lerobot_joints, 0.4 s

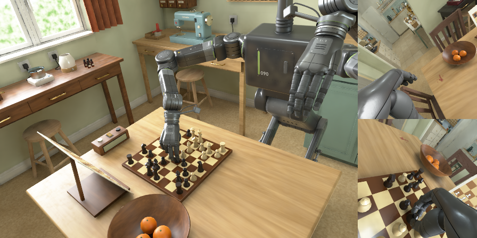R joints 81 55 -92 104 61 -44 29, 526 -198 794, 0 0 -100, 86 50 0, 9, tips 15 36 124, 24 59 125, 6 60 125, -10 43 56, -22 42 51. L joints 106 45 -52 93 71 -108 39, 520 261 1180, 0 0 -100, -100 0 0, 96, tips 15 12 123, 21 -106 124, 4 -106 125, -13 -107 122, -28 -104 102. Torso joints 230. Base. Camera 1093 433 1496, -59 -61 -53, -66 74 -12
{"right_j1.pos": 81.0, "right_j2.pos": 54.8, "right_j3.pos": -91.9, "right_j4.pos": 103.8, "right_j5.pos": 60.8, "right_j6.pos": -44.3, "right_j7.pos": 28.9, "right_grip.pos": 9, "right_thumb_x.pos": 14.6, "right_thumb_y.pos": 35.6, "right_thumb_z.pos": 124.1, "right_index_x.pos": 23.8, "right_index_y.pos": 59.2, "right_index_z.pos": 125.1, "right_middle_x.pos": 6.3, "right_middle_y.pos": 60.2, "right_middle_z.pos": 124.7, "right_ring_x.pos": -9.9, "right_ring_y.pos": 42.9, "right_ring_z.pos": 55.8, "right_little_x.pos": -21.9, "right_little_y.pos": 41.8, "right_little_z.pos": 51.0, "left_j1.pos": 106.0, "left_j2.pos": 44.7, "left_j3.pos": -52.2, "left_j4.pos": 92.7, "left_j5.pos": 71.2, "left_j6.pos": -108.1, "left_j7.pos": 38.8, "left_grip.pos": 100, "left_thumb_x.pos": 15.1, "left_thumb_y.pos": 12.0, "left_thumb_z.pos": 123.1, "left_index_x.pos": 21.1, "left_index_y.pos": -105.7, "left_index_z.pos": 124.2, "left_middle_x.pos": 4.0, "left_middle_y.pos": -106.2, "left_middle_z.pos": 125.3, "left_ring_x.pos": -12.5, "left_ring_y.pos": -106.9, "left_ring_z.pos": 121.5, "left_little_x.pos": -28.1, "left_little_y.pos": -104.4, "left_little_z.pos": 102.2, "t1.pos": 230.2, "forward.pos": 0.0, "left.pos": 0.0, "turn_left.pos": 0.0}

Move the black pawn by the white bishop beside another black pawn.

{"right_j1.pos": 81.4, "right_j2.pos": 54.5, "right_j3.pos": -91.9, "right_j4.pos": 103.8, "right_j5.pos": 61.2, "right_j6.pos": -45.1, "right_j7.pos": 28.7, "right_grip.pos": 14, "right_thumb_x.pos": 14.8, "right_thumb_y.pos": 32.8, "right_thumb_z.pos": 124.2, "right_index_x.pos": 23.9, "right_index_y.pos": 62.2, "right_index_z.pos": 125.4, "right_middle_x.pos": 6.3, "right_middle_y.pos": 63.0, "right_middle_z.pos": 124.8, "right_ring_x.pos": -10.0, "right_ring_y.pos": 43.2, "right_ring_z.pos": 55.6, "right_little_x.pos": -21.4, "right_little_y.pos": 41.6, "right_little_z.pos": 51.4, "left_j1.pos": 106.1, "left_j2.pos": 44.7, "left_j3.pos": -52.2, "left_j4.pos": 92.8, "left_j5.pos": 71.3, "left_j6.pos": -108.1, "left_j7.pos": 38.8, "left_grip.pos": 100, "left_thumb_x.pos": 15.1, "left_thumb_y.pos": 12.0, "left_thumb_z.pos": 123.1, "left_index_x.pos": 21.1, "left_index_y.pos": -105.7, "left_index_z.pos": 124.2, "left_middle_x.pos": 4.0, "left_middle_y.pos": -106.2, "left_middle_z.pos": 125.3, "left_ring_x.pos": -12.5, "left_ring_y.pos": -106.9, "left_ring_z.pos": 121.5, "left_little_x.pos": -28.1, "left_little_y.pos": -104.4, "left_little_z.pos": 102.2, "t1.pos": 230.2, "forward.pos": -0.1, "left.pos": 0.0, "turn_left.pos": 0.0}
